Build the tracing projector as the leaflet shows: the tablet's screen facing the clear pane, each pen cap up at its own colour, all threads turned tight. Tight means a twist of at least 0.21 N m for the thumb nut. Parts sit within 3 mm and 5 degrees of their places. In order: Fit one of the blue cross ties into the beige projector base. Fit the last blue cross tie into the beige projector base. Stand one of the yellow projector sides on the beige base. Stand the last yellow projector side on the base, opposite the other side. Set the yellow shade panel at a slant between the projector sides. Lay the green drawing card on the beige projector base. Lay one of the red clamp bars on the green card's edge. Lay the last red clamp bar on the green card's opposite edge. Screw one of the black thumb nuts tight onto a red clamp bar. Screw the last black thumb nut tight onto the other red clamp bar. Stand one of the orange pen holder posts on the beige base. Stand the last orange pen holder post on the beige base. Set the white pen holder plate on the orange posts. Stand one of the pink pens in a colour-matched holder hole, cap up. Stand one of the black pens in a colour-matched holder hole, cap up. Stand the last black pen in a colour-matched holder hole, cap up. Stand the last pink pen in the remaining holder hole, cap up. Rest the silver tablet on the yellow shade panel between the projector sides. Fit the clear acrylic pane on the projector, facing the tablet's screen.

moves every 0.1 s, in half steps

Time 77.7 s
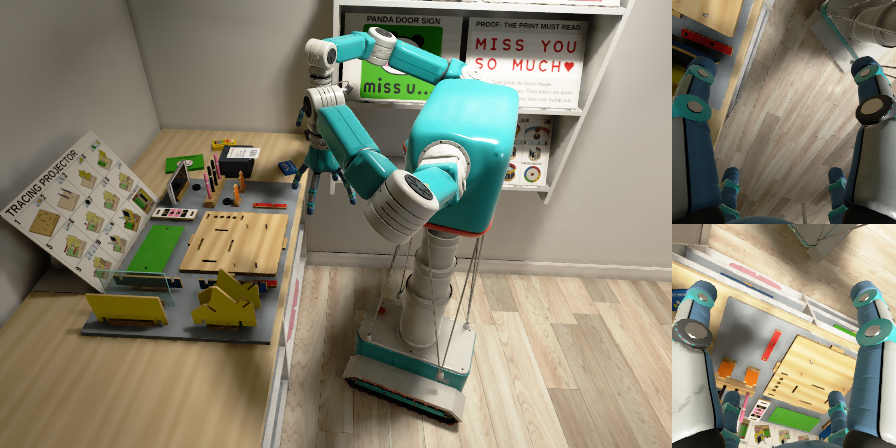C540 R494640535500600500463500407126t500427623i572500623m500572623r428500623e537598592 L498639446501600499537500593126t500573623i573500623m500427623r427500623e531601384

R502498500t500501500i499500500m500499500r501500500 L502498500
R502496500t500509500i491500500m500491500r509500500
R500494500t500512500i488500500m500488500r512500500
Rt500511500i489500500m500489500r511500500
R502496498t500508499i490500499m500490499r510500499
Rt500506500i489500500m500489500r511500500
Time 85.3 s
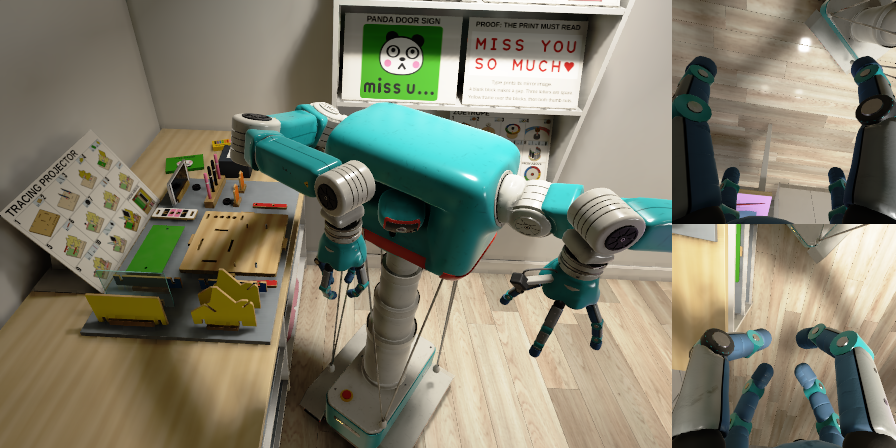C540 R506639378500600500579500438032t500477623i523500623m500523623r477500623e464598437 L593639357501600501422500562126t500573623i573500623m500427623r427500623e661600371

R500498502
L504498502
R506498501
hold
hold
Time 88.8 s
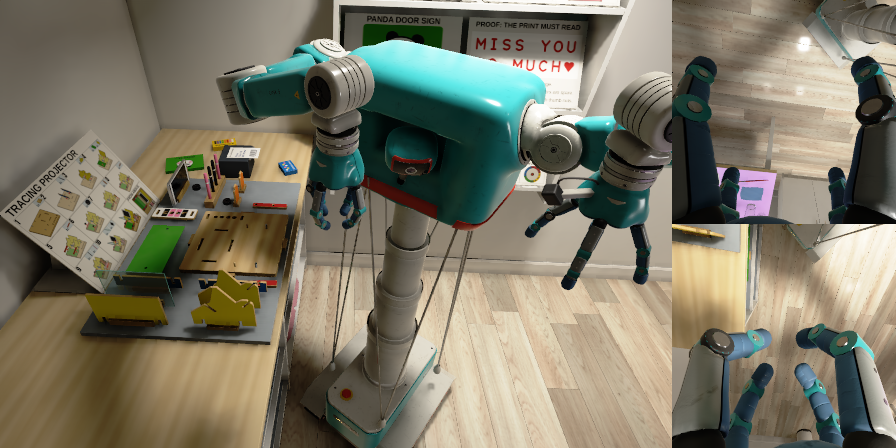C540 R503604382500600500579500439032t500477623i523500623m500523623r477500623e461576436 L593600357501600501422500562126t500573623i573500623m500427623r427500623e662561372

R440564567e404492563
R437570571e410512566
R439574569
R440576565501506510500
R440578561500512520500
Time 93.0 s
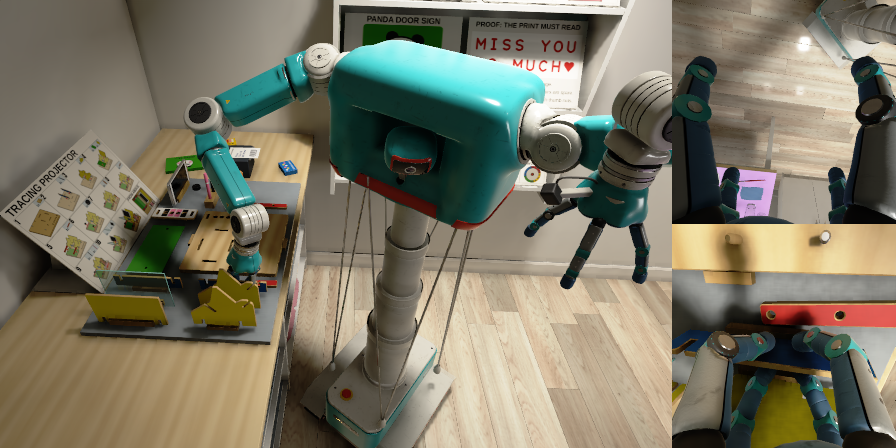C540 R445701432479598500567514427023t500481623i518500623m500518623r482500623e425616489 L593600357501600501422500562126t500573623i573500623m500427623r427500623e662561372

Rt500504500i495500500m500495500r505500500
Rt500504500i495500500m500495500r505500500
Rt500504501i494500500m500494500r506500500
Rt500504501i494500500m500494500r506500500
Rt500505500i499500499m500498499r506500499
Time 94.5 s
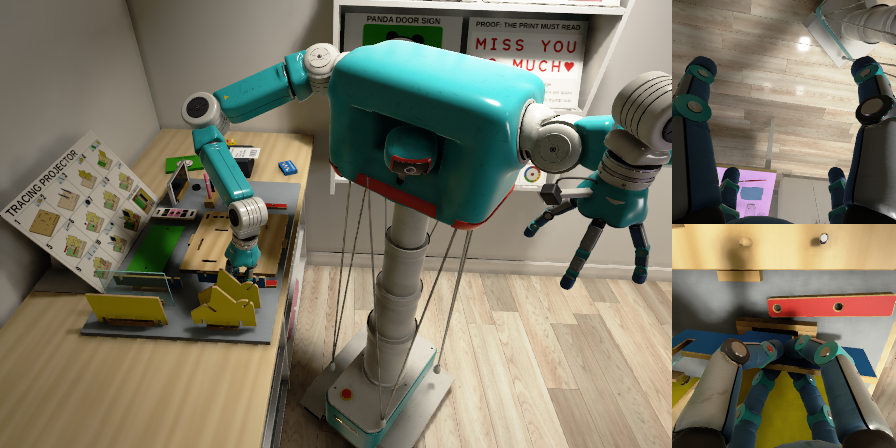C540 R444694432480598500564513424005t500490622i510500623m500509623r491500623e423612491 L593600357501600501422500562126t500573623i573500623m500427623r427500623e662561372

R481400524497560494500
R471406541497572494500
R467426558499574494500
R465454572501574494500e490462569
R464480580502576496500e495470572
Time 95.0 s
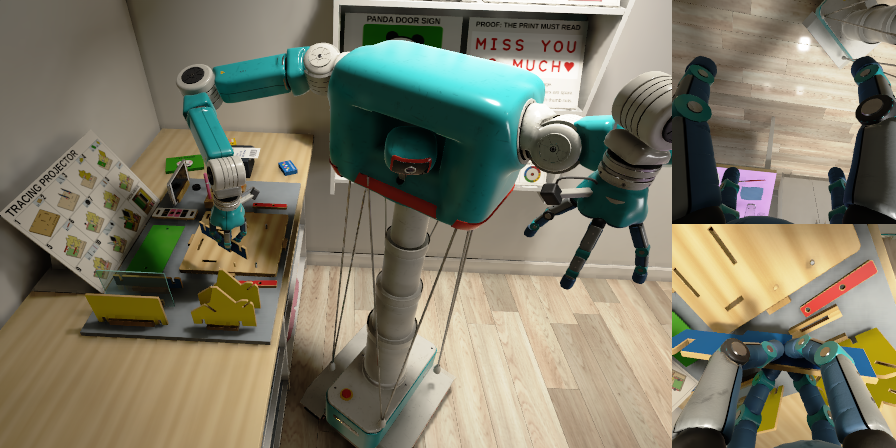C540 R437673445488599508507509401005t500490622i510500623m500509623r491500623e419600506 L593600357501600501422500562126t500573623i573500623m500427623r427500623e662561372

R466506583504576497500e502484571
R470530585504574498500e506496565
R475556578506574501500e508510553
R480574568508572503500e508522533
R484580548508560503500
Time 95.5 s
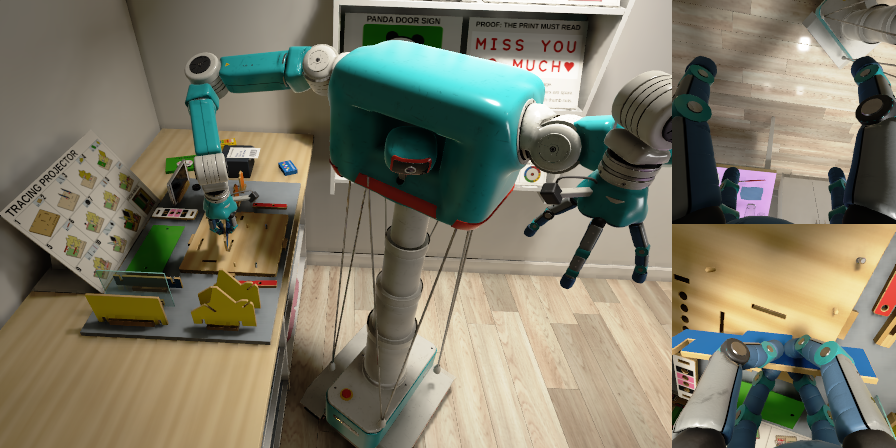C540 R430684466498598518442513420005t500490622i510500623m500509623r491500623e420600521 L593600358501600501422500562126t500573623i573500623m500427623r427500623e662561372

R493574527506544503500
R499546512504524502500
hold
R500498500
hold
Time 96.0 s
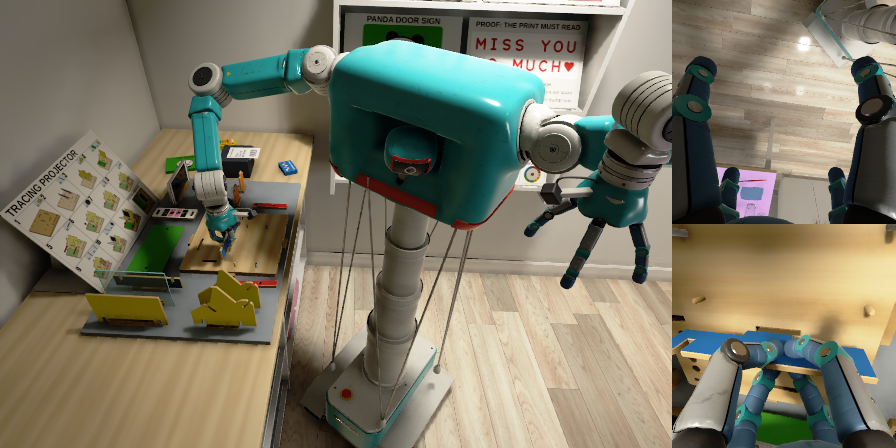C540 R429695470501598521426515434005t500490622i510500623m500509623r491500623e421606521 L593600357501600501422500562126t500573623i573500623m500427623r427500623e662561372

hold
R500502498496498500500
R498506496494494501500
R498504498494494501500t500518488i470501476r529501476
hold
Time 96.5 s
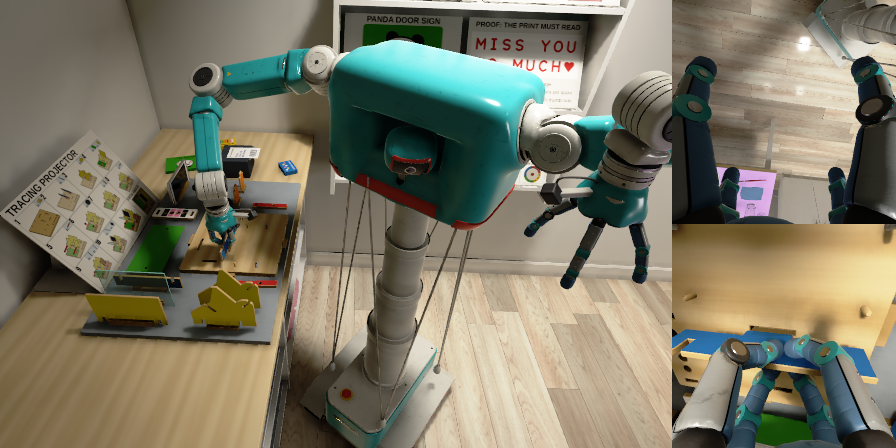C540 R428696469500598518428512431005t500490622i510500623m500509623r491500623e422607522 L593600357501600501422500562126t500573623i573500623m500427623r427500623e662561372

R502500500
R502506500
R500510500
R500508500i470501476m501471478r529501477
R502508500i470501476m501471478r529501477
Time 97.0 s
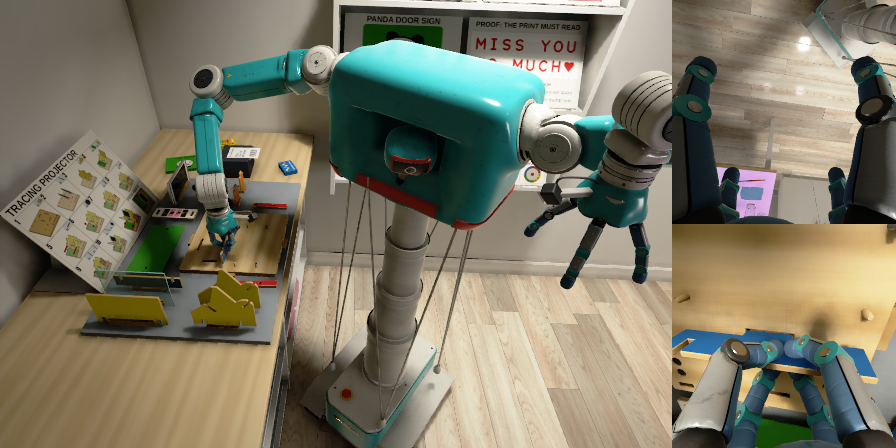C540 R428698469500598517428512431005t500490622i510500623m500509623r491500623e422608521 L593600357501600501422500562126t500573623i573500623m500427623r427500623e662561372

R502508502i470501476m501471478r529501477
R500508502i470501476m501471478r529501477
R500508500i470501476m501471478r529501477
R500506500t500517489i470501476m501471478r529501477
Ri470501476m501471478r529501477
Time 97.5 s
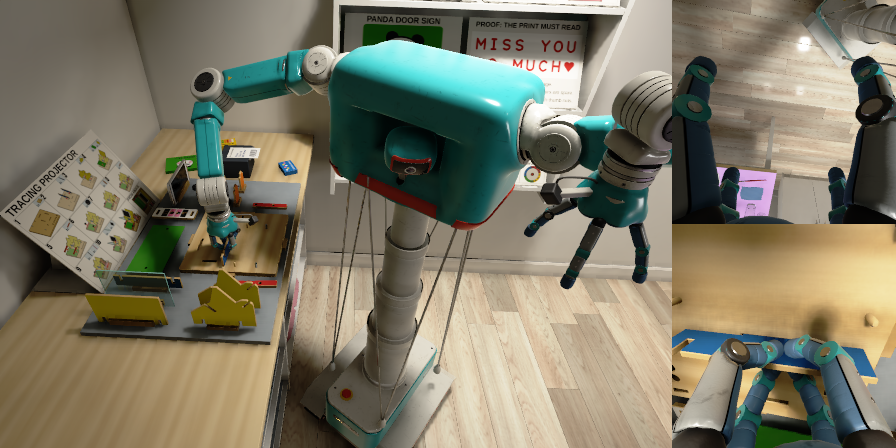C540 R428701469500598517428512431005t500490622i510500623m500509623r491500623e422609521 L593600357501600501422500562126t500573623i573500623m500427623r427500623e662561372

Ri470502476m501471478r529502477
Ri470502476m501471478r529502477
Ri470502476m501471478r529502477
Rt500511493i480501487m501481488r519501487
Rt500502499i496500498m500496498r504500498
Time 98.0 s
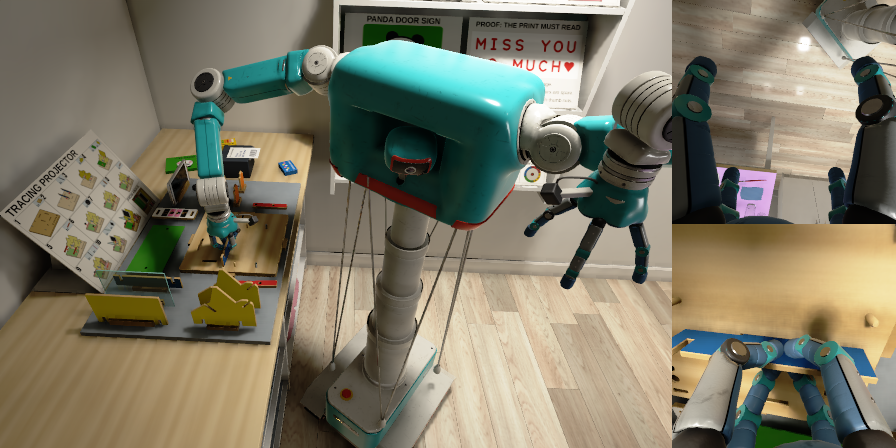C540 R428701469500598517428512431005t500490622i510500623m500509623r491500623e422609521 L593600357501600501422500562126t500573623i573500623m500427623r427500623e662561372

Rt500499500i501500500m500501500r499500500
Rt500498500i502500500m500503500r498500500
R502498500t500497500i503500500m500503500r497500500
Rt500494500i507500500m500507500r492500500
Rt500488500i512500499m500512499r487500499
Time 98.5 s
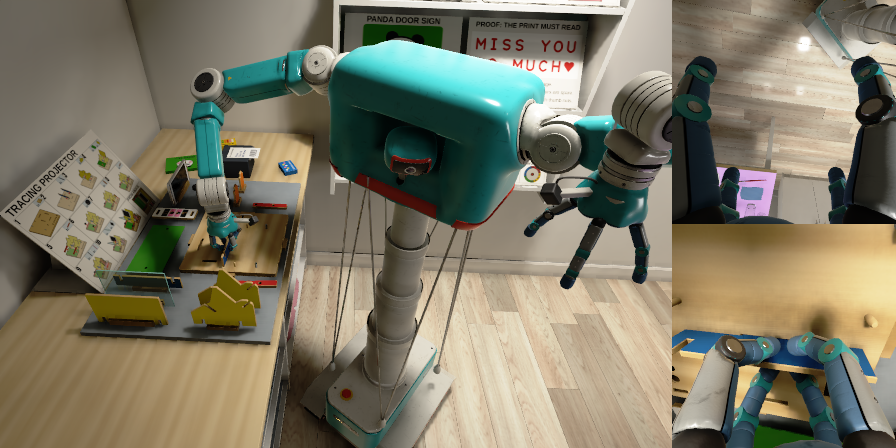C540 R429701469500598517428512431014t500486622i514500623m500514623r487500623e422610521 L593600357501600501422500562126t500573623i573500623m500427623r427500623e662561372

Rm500510500r489500500
Rt500495500i506500500m500506500r494500500
R500482498t500500501
R499454494500498500500
R494426485498482498500
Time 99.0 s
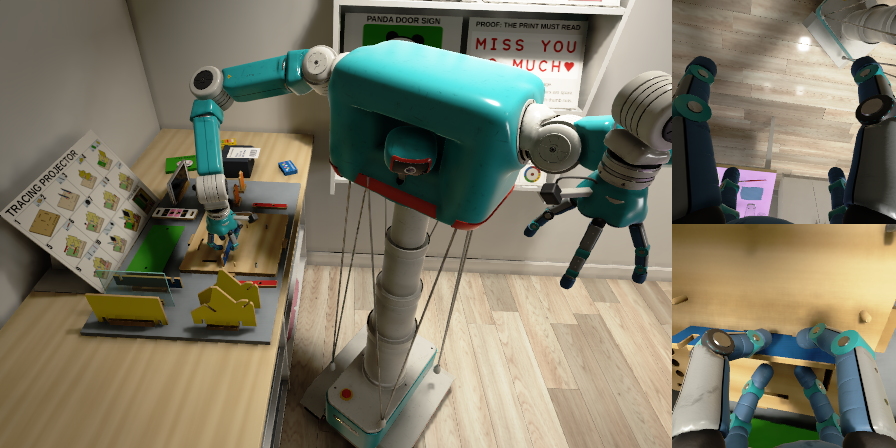C540 R429697468500598517429512431031t500477623i523500623m500522623r477500623e422607521 L593600357501600501422500562126t500573623i573500623m500427623r427500623e662561372

R488406478495456493500
R478408469493440489500
R464422463493434489500
R449444458493432491500
R437466454493428491500
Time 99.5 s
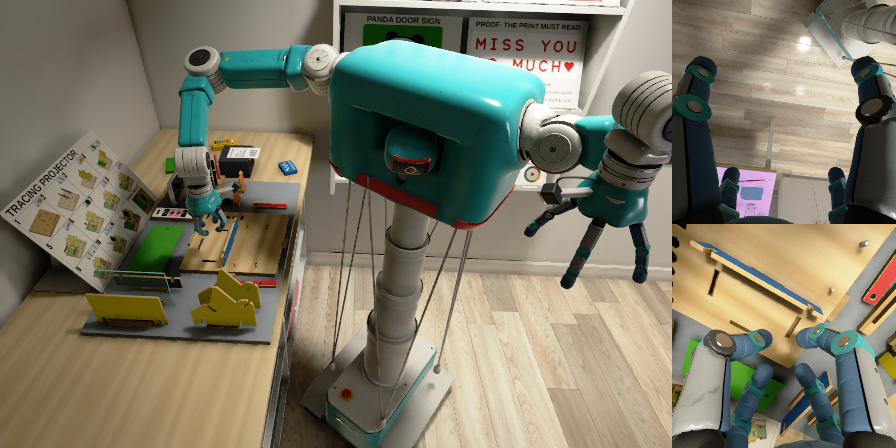C540 R421676459500599511474511404031t500478623i523500623m500522623r477500623e420596521 L593600357501600501422500562126t500573623i573500623m500427623r427500623e662561372

R433486452493428493500
R429502453493428495500
R427516455493428495500
R425526455493426495500
R425534451492430497500
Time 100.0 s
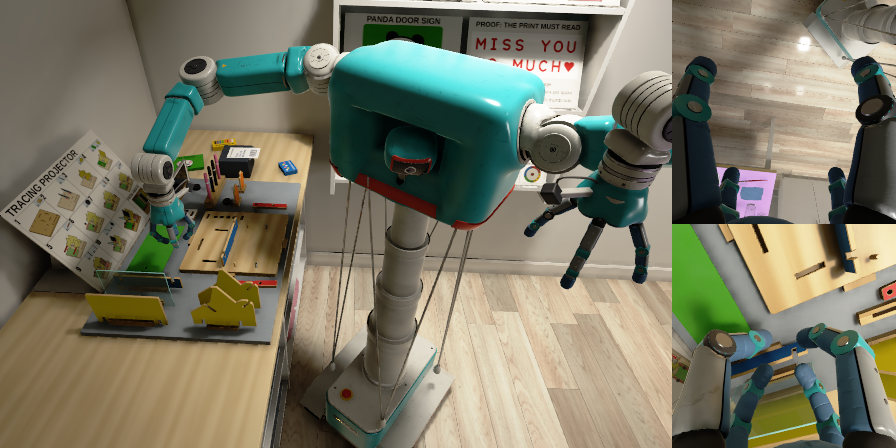C540 R401677446501600504540503408031t500478623i523500623m500522623r477500623e419600510 L593600357501600501422500562126t500573623i573500623m500427623r427500623e662561372

R420544448492436499500
R425548453494454501500
R440546461498478502500
R461530473
R483512488
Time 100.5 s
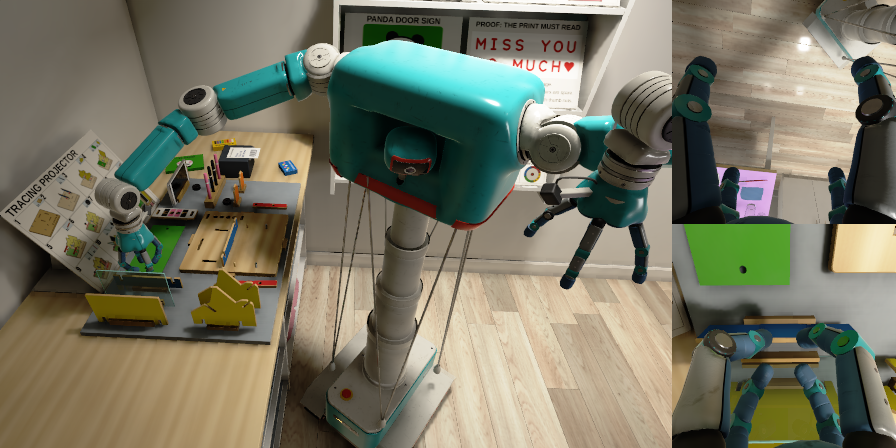C540 R384689435501600500568500426031t500478623i523500623m500522623r477500623e423611491 L593600357501600501422500562126t500573623i573500623m500427623r427500623e662561372

R496500500500500502500
R502498502
hold
R502504500498500500500t500506499i495500500m500496500r504500500
R500510500496498500500t500506499
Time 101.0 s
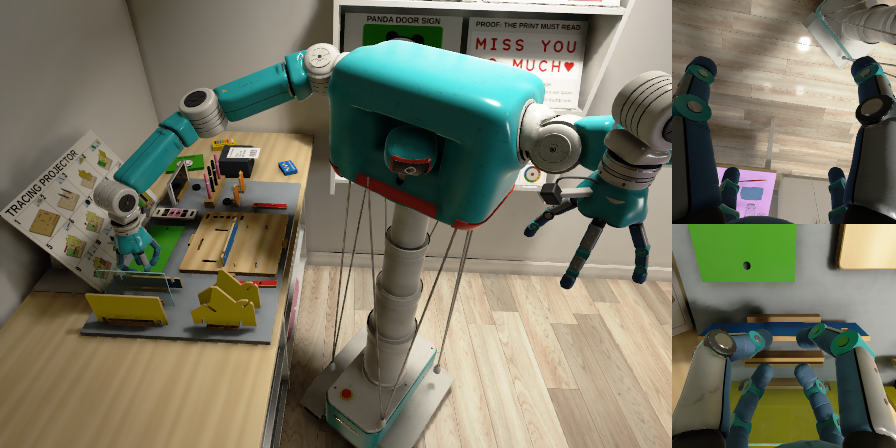C540 R383689434500600499568500426030t500479623i522500623m500522623r478500623e423611490 L593600357501600501422500562126t500573623i573500623m500427623r427500623e662561372

R500520500t500505500i495500500r504500500
R500532500t500504500i495500500m500496500r504500500
R502536500t500504500i495500500m500496500r504500500
R502532500t500504500i495500500m500496500r504500500
R500524500t500504500i495500500m500496500r505500500
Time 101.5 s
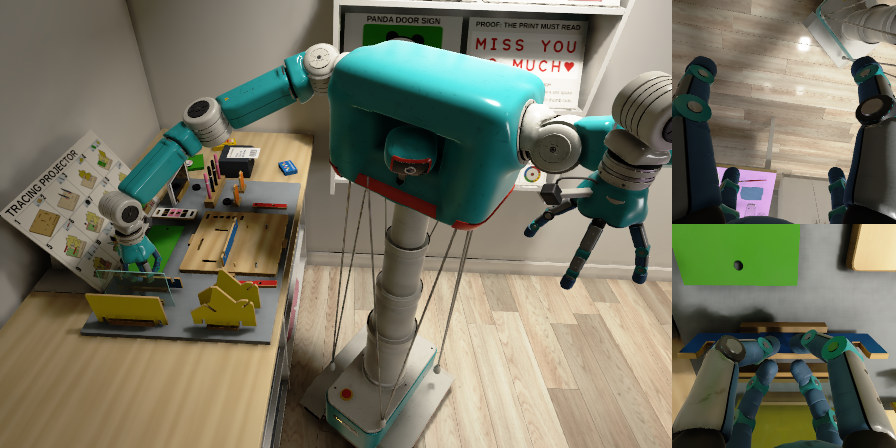C540 R383698434500600498568498427016t500487623i515500623m500516623r484500623e426616487 L593600357501600501422500562126t500573623i573500623m500427623r427500623e662561372

R500518500t500504500i495500500m500496500r505500500
R502510500t500504500i495500500m500496500r505500500
Rt500499500i494500500m500495500r505500500
Rt500501499i498500499m500498499r502500499
Rt500509495i487500492m500487493r513500492
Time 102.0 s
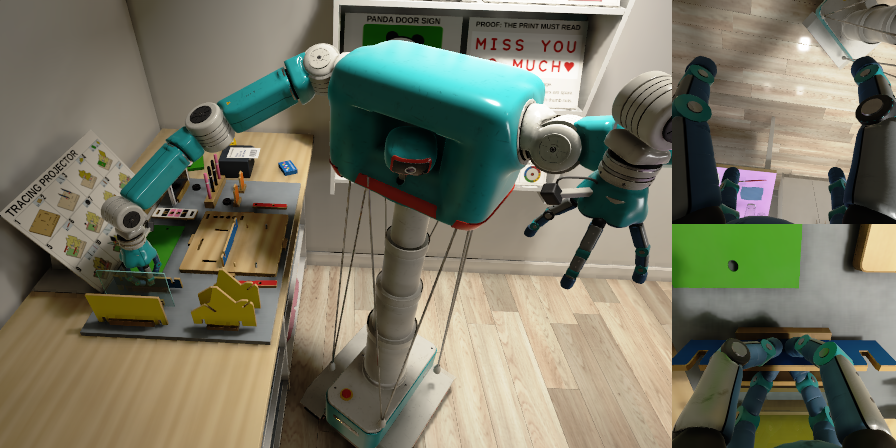C540 R383700434500600498568499427011t500488623i511500624m500513624r487500624e427618485 L593600357501600501422500562126t500573623i573500623m500427623r427500623e662561372

Rt500518489i476500482m500477484r524500483
Rt500521485i471500476m500471478r529500477
Rt500520486i472500478m500473479r528500479
Rt500519487
hold
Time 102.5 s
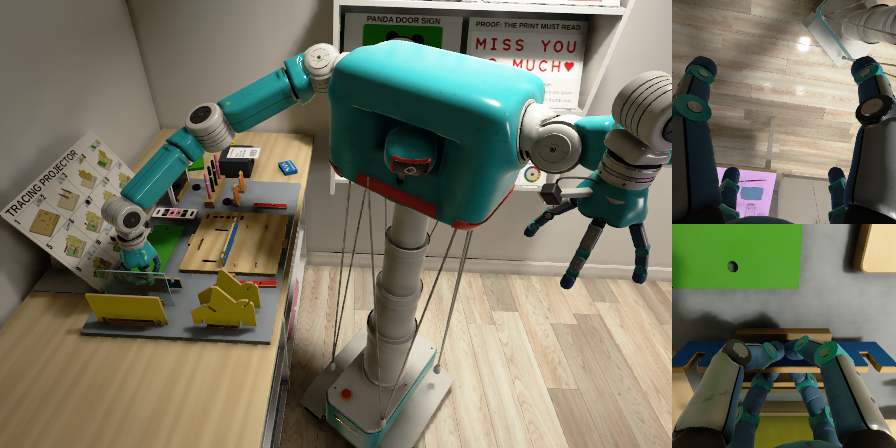C540 R383701434500600498568499427005t500492622i509500622m500511622r490500622e427618485 L593600357501600501422500562126t500573623i573500623m500427623r427500623e662561372

R500482500
R500454500500504500500e483468522
R506424501498518500500e471448539
R520402502500540500500
R535402508500556500500
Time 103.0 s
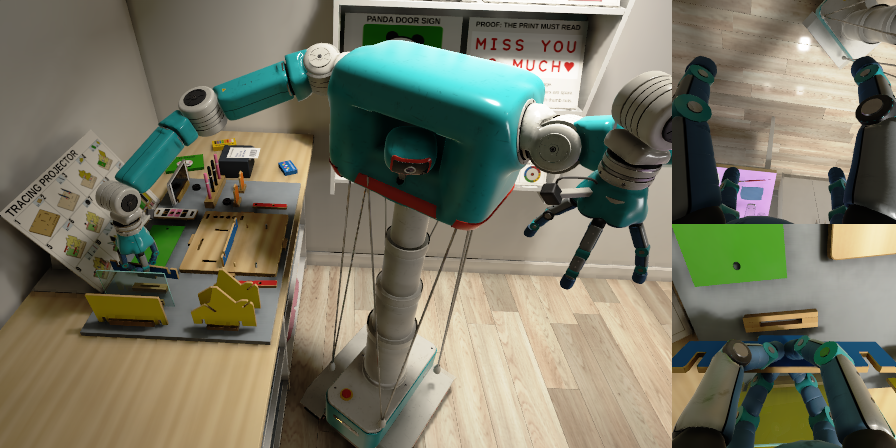C540 R385687434500600498557498418005t500492622i509500622m500511622r490500622e422609493 L593600357501600501422500562126t500573623i573500623m500427623r427500623e662561372

R546416516500560498500
R553438529500558498500
R554460541500554498500
R550488554500556498500
R546510568502562498500e502482569
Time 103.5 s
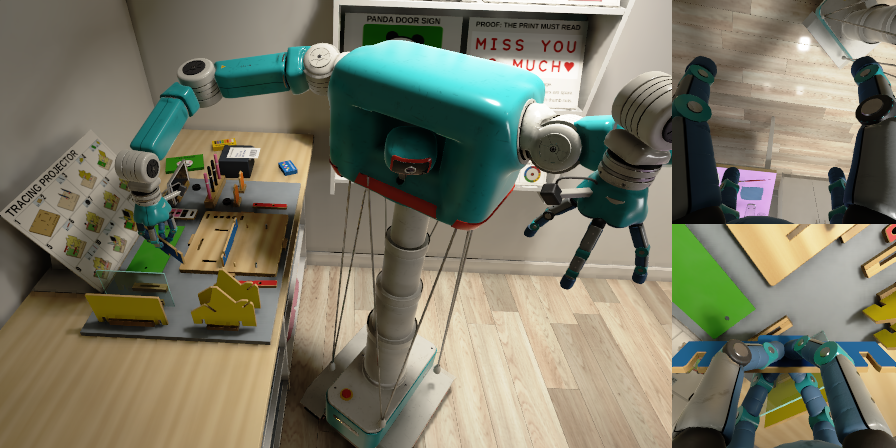C540 R398673443500600498507498400005t500492622i509500622m500511622r490500622e419599510 L593600357501600501422500562126t500573623i573500623m500427623r427500623e662561372

R539528579502568500500e504486565
R530542584500570500500e508492565
R523554589500570498500
R515562590500570498500
R508560582500562500500
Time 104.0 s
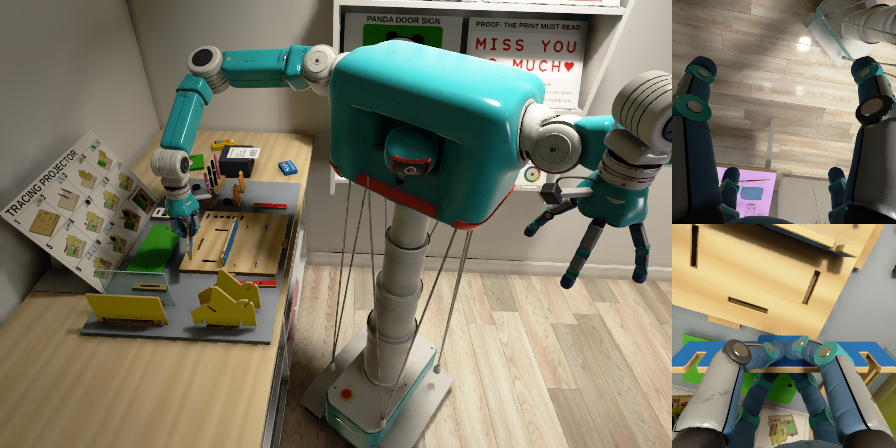C540 R406686465500600500446500416005t500492622i509500622m500511622r490500622e421597527 L593600357501600501422500562126t500573623i573500623m500427623r427500623e662561372

R504552565500548500500
R501534544500532500500
R500514520
hold
R500498500502500500500
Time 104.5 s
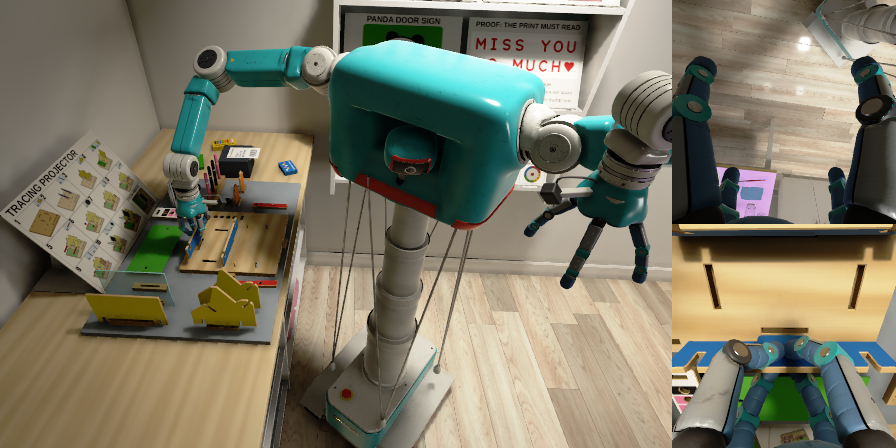C540 R406694475500600499427500432005t500492622i509500622m500511622r490500622e423599532 L593600357501600501422500562126t500573623i573500623m500427623r427500623e662561372

hold
R502498500500500500500
hold
hold
R500498500
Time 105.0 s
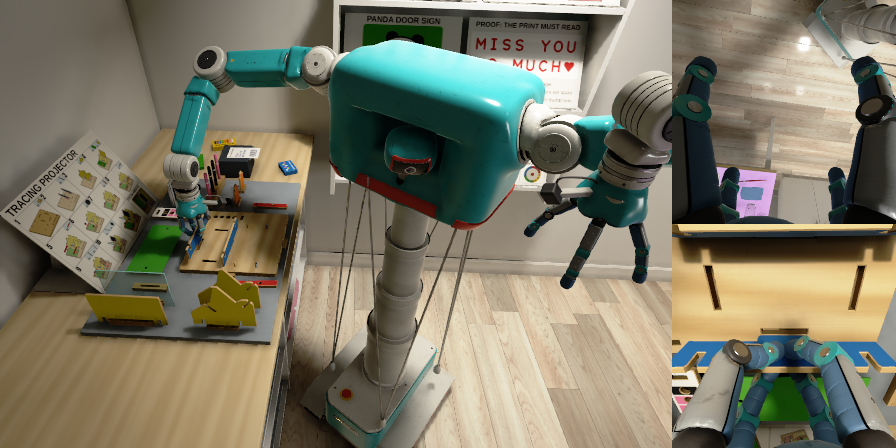C540 R406694475500600500427500432005t500492622i509500622m500511622r490500622e423599532 L593600357501600501422500562126t500573623i573500623m500427623r427500623e662561372

R500504500498498502500
R502508500496498503500
R504510500496498503500
R502508500
R502510500
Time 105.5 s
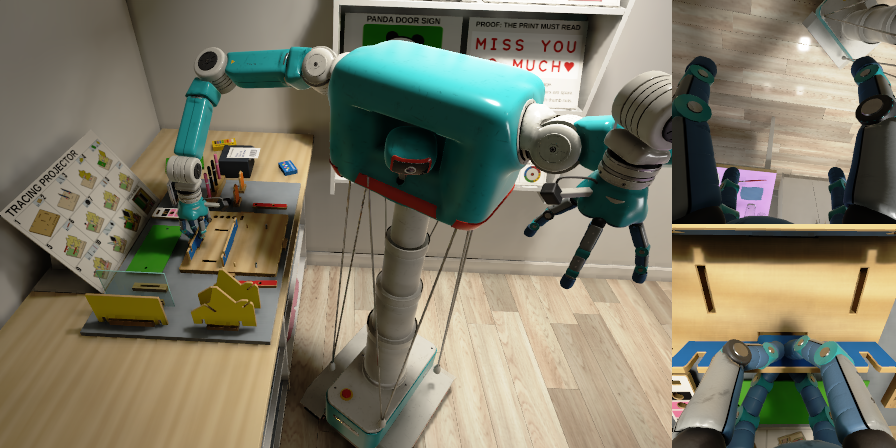C540 R406697475498600498427497431005t500492622i509500622m500511622r490500622e423600532 L593600358501600501422500562126t500573623i573500623m500427623r427500623e662561372

R500510500
R500508500
R500508502
R502508502
R502508500
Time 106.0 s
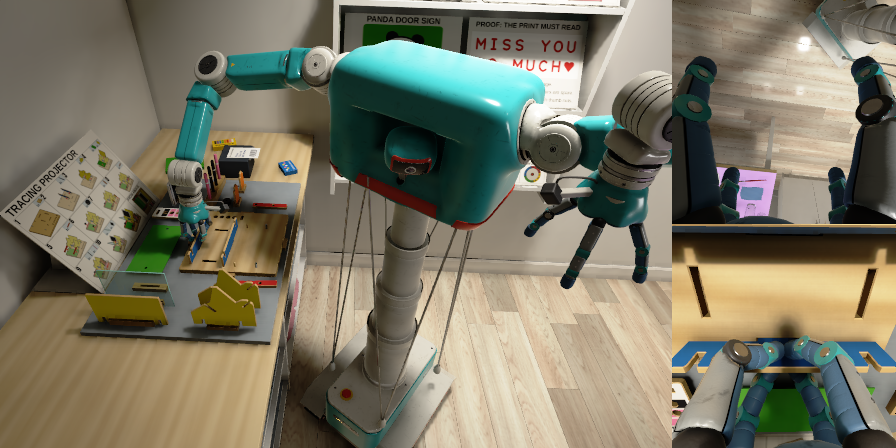C540 R406700475498600498427497431005t500492622i509500622m500511622r490500622e423602531 L593600358501600501422500562126t500573623i573500623m500427623r427500623e662561372

R502506500
R502504500
hold
hold
Rt500517488i473499479m500474480r526499481
R502500500t500509495i486500491m500486492r514500492
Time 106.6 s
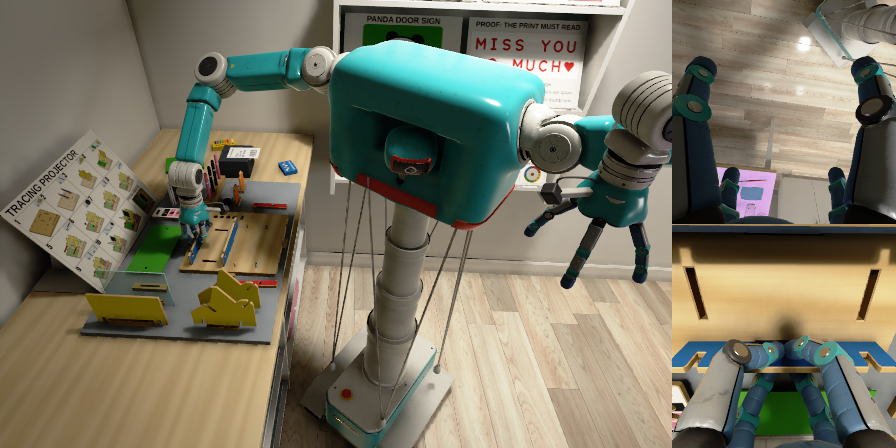C540 R406701475498600497427497431005t500492622i509500622m500511622r490500622e423603531 L593600357501600501422500562126t500573623i573500623m500427623r427500623e662561372

R502498500t500499500i500500501m500500501r500500501
Rt500498500i502500500m500502500r498500500
Rt500498500i503500500m500503500r497500500
Rt500497499i503500499m500504499r497500499
Rt500491500i511500500m500509500r491500500
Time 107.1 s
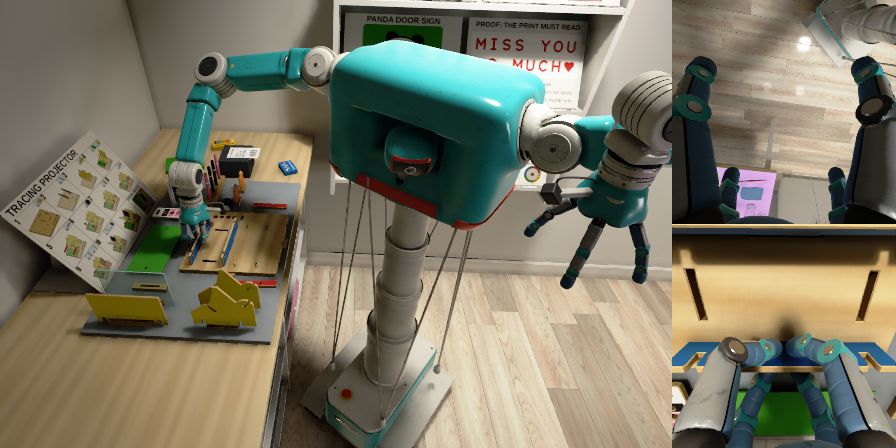C540 R407701475498600498427497431012t500488622i512500623m500514622r486500622e423603531 L593600357501600501422500562126t500573623i573500623m500427623r427500623e662561372

Rt500488500i513500500m500511500r489500500
Rt500491501i509500501m500507501r492500501
R500488500r496500501
R500460502t500499501
R498428498500496500500
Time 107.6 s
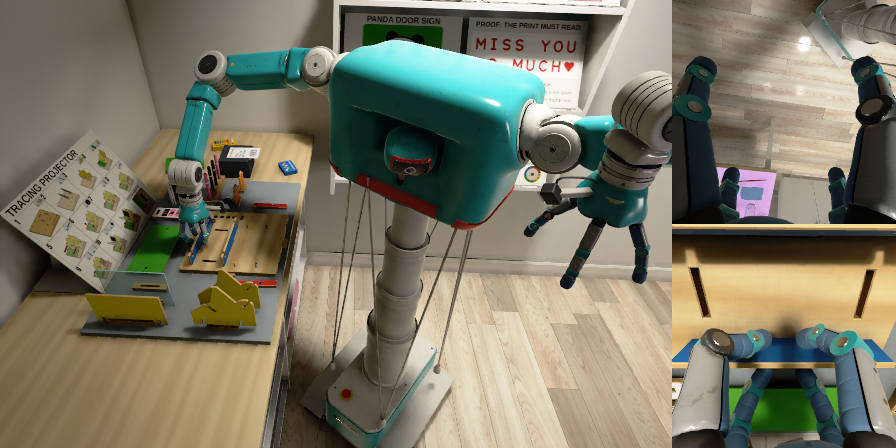C540 R407697475498600498428497431032t500477623i523500623m500523623r477500623e423601532 L593600357501600501422500562126t500573623i573500623m500427623r427500623e662561372

R500400486500484500500
R500386470500470500500
R500388446502452500500
R503400422502438500500
R512420403502430498500e480494435
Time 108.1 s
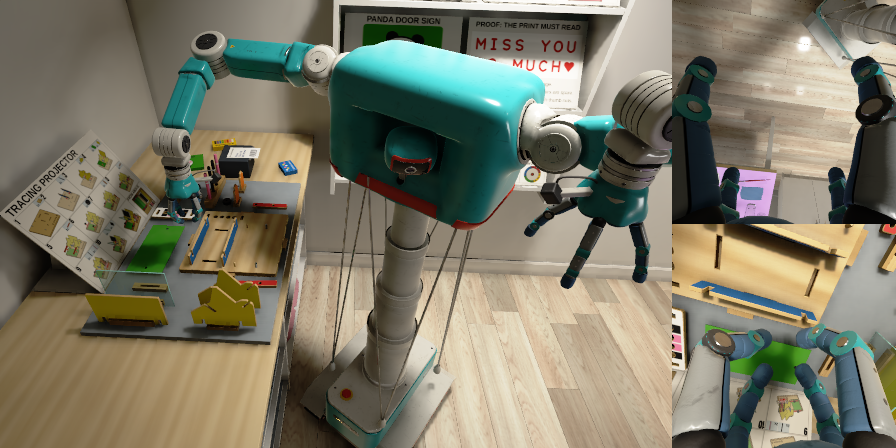C540 R407670464498600497455497411032t500477623i523500623m500523623r477500623e422589531 L593600358501600501422500562126t500573623i573500623m500427623r427500623e662561372

R521440394504426500500
R534460387502426500500
R546478389502426500500
R561496395502424500500
R574512402502426500500
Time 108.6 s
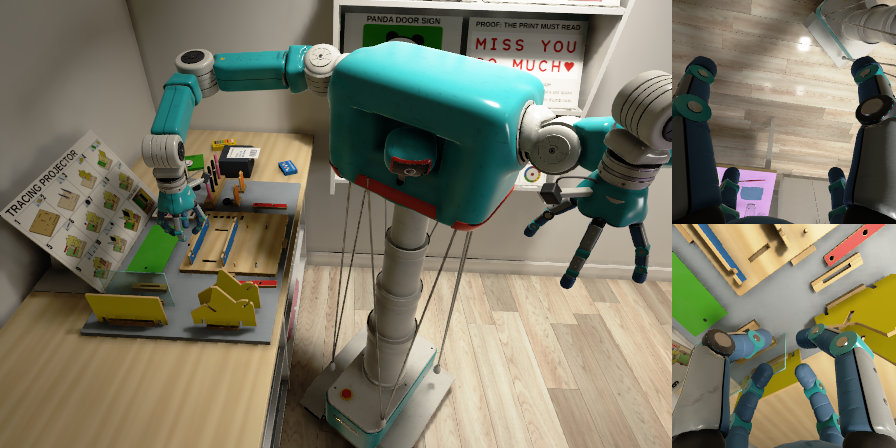C540 R417661434500600499524499403032t500477623i523500623m500523623r477500623e418594506 L593600357501600501422500562126t500573623i573500623m500427623r427500623e662561372

R589528416500430500500
R595536431500438500500
R582534455500456500500
R563528475500472500500
R533514492500486498500
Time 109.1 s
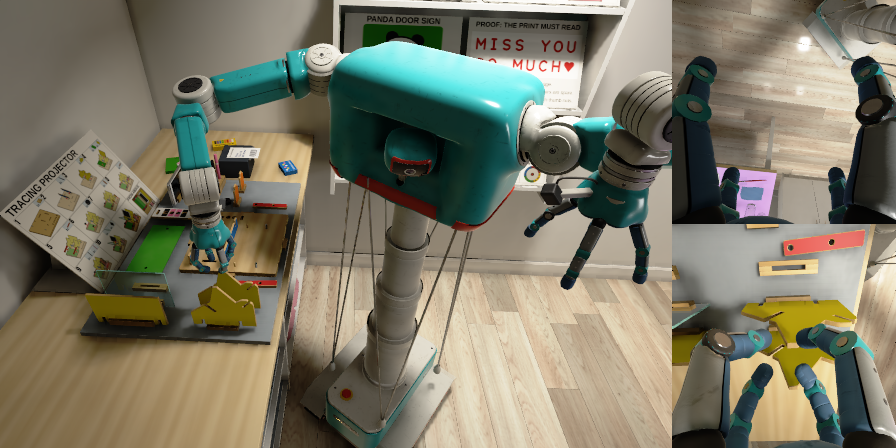C540 R438670418500600500566500425032t500477623i523500623m500523623r477500623e421603487 L593600357501600501422500562126t500573623i573500623m500427623r427500623e662561372

hold
R500498502
hold
R502500502t500505500i495500500m500495500r505500500
R503508504498502502500e499498506
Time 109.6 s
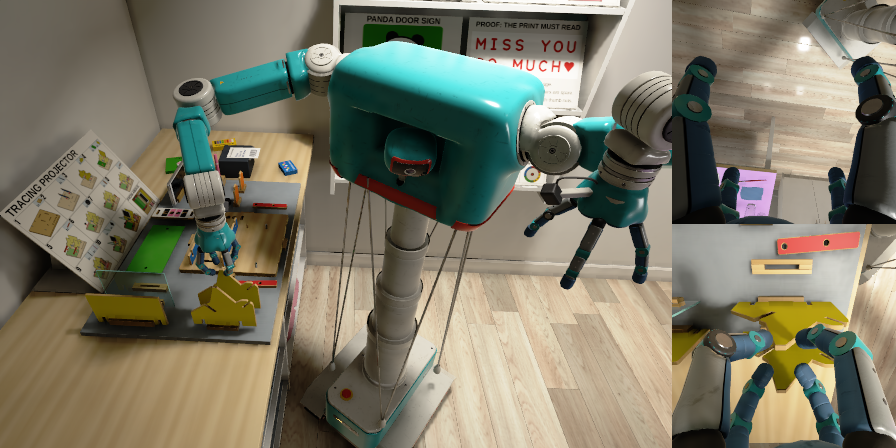C540 R440671418500600500568500426028t500479623i521500623m500521623r479500623e422604487 L593600357501600501422500562126t500573623i573500623m500427623r427500623e662561372

R505518507496502502500t500505500i494500500r505500500
R503528504t500505500i494500500m500495500r506500500
R502534502t500505500i494500500m500495500r505500500
R500532500t500505500i494500500m500495500r506500500
R500528502t500505500i494500500m500495500r506500500
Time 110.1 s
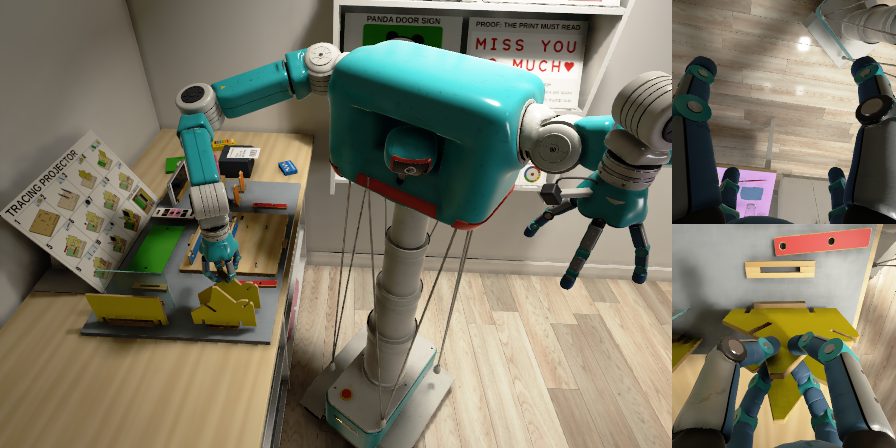C540 R440679419500600499567499426014t500487623i513500624m500514623r486500624e423607487 L593600357501600501422500562126t500573623i573500623m500427623r427500623e662561372

R500518502t500505500i494500500m500495500r506500500
R502510500t500505500i498500499m500495500r501500499
R502506500t500502498i495500497m500496498r505500497
Rt500511493i482500489m500483490r519500489
Rt500519486i472500479m500473479r530500479
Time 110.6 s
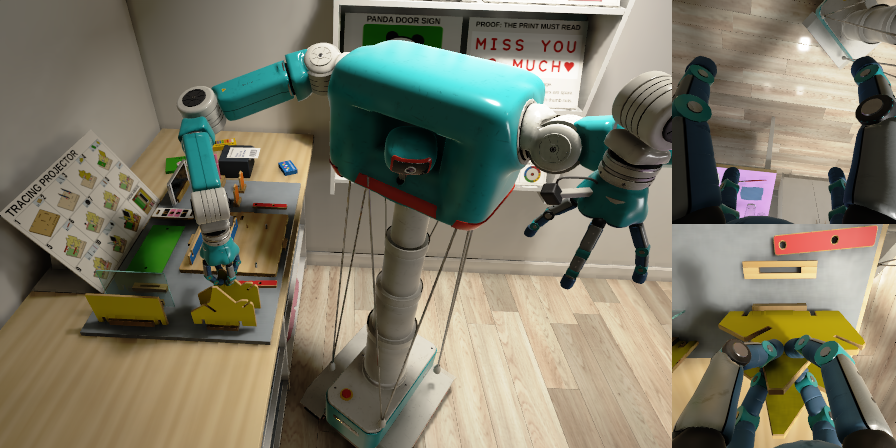C540 R440682418500600499567499426007t500491622i509500623m500511623r489500623e423609487 L593600357501600501422500562126t500573623i573500623m500427623r427500623e662561372

Rt500522484i468500474m500469475r533500474
hold
hold
R500476502
R500454504
R498444518
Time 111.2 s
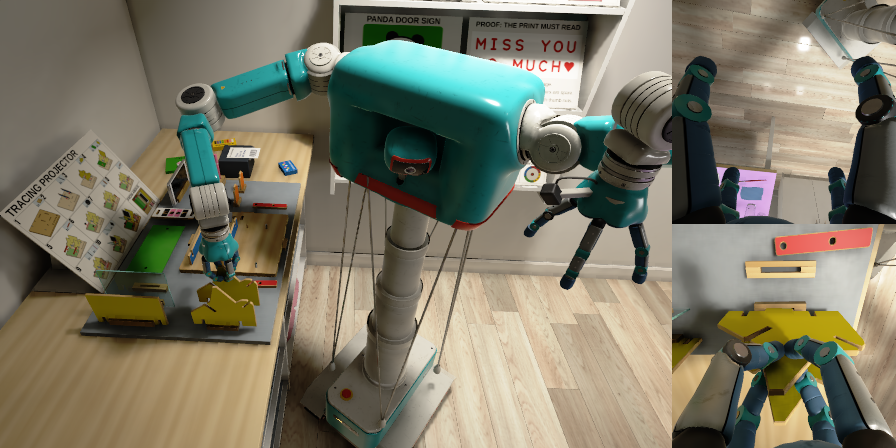C540 R440677419500600498567499426005t500492622i509500623m500510622r490500622e422606488 L593600357501600501422500562126t500573623i573500623m500427623r427500623e662561372

R497444540
R490440569
R485440595
R478448612
R474460618
